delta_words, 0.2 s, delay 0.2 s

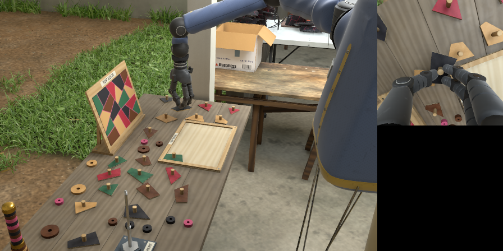R -38 882 1838, 0 100 0, 74 0 -67, 8, tips 0 -16 176, 15 15 178, -15 14 178. Base. Camera 966, 0 48 88, 100 0 0

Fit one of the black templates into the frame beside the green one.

R left 4 near 81 cw 36 close 3t500502499i500497499m500500500
